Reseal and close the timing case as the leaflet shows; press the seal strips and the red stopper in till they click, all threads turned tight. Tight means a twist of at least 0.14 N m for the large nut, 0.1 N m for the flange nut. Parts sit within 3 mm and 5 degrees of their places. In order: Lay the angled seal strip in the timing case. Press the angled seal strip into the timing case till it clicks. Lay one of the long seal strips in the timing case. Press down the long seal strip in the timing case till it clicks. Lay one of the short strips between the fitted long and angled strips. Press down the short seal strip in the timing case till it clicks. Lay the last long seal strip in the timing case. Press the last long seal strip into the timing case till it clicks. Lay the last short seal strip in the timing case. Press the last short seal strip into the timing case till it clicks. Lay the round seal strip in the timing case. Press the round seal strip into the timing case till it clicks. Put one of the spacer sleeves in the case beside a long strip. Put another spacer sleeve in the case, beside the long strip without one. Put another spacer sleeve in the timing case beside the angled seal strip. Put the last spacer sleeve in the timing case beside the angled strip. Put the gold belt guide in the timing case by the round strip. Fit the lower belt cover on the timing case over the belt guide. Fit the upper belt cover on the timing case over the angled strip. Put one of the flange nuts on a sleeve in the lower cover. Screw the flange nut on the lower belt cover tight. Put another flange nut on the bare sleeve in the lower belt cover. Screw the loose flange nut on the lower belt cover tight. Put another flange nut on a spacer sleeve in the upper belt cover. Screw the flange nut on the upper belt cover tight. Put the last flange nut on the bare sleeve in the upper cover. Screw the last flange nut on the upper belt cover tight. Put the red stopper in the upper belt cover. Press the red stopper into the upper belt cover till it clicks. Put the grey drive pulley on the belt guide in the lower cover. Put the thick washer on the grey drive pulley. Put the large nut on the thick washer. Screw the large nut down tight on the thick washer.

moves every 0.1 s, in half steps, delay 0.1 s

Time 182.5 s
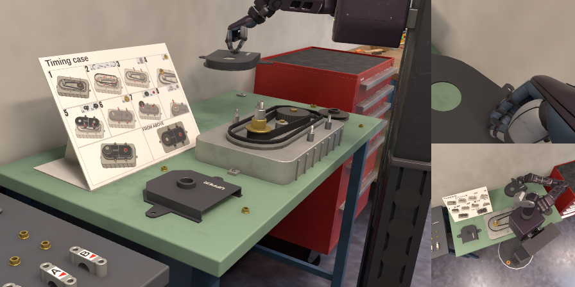C519 R521556649494600493405496530004t513530604i520546606m505546605r492536547l482535543e610514668

B475548499
B472554499
B469559500
B468562500
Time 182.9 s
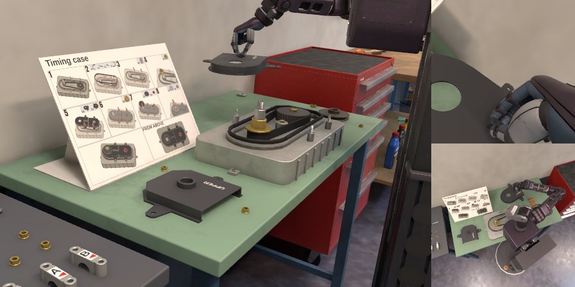C519 R526556627494600493405496530004t513530604i520546606m505546605r492536547l482535543e614514648

B466565499
B467564499
B467563499
B469560500
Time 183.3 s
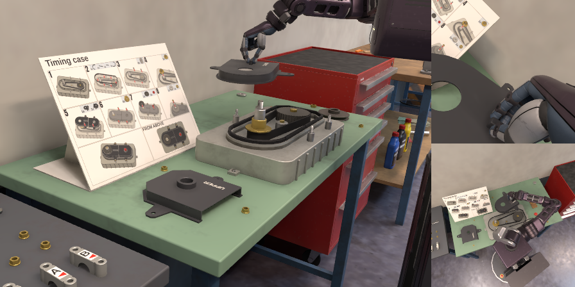C519 R532555599494600493405496530004t513530604i520546606m505546605r492536547l482535543e620514619

B471556500
B474551500
B477543499
B482534499
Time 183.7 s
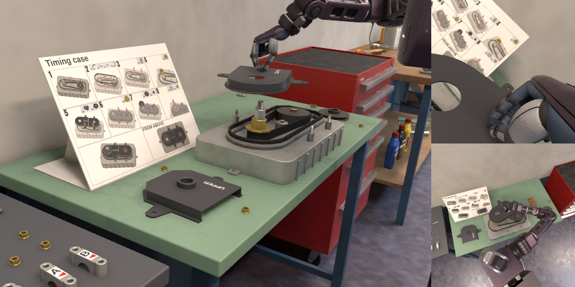C519 R537555573494600493405496530004t513530604i520546606m505546605r492536547l482535543e626513593

B486526500
B491517500
hold
hold
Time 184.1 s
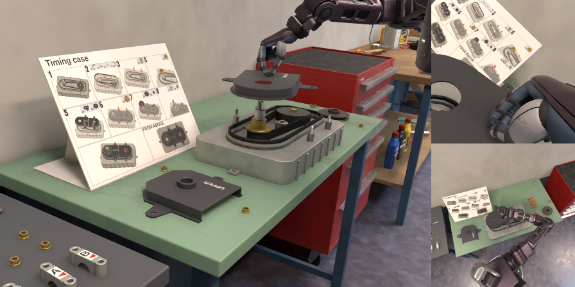C519 R540555560494600493405496530004t513530604i520546606m505546605r492536547l482535543e629513581

Ri492472483m498479487
hold
hold
hold
